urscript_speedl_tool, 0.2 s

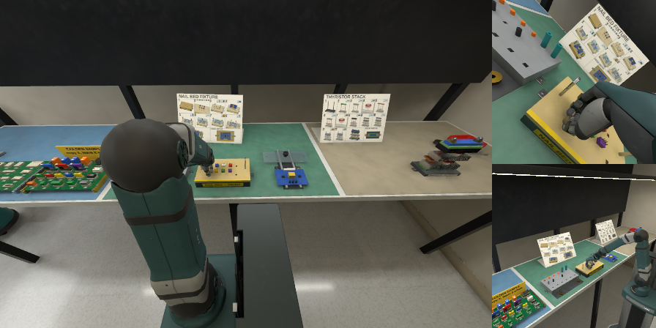R -182 575 558, 0 100 0, -9 0 100, 11, tips 15 32 124, 21 59 125, 4 56 125. Base. Head -92 43. Camera 648, 0 68 73, 100 0 0

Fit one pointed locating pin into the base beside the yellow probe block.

speedl(in_tool([0.000, 0.000, 0.000, 0.00, 0.00, 0.00]), a=5)
rq_move(187)
set_thumb([0.000, -0.022, 0.001])
set_index([0.000, 0.018, 0.001])
set_middle([0.000, 0.040, 0.000])
set_base([0.000, 0.000, 0.00])
set_head([0.00, 0.00])
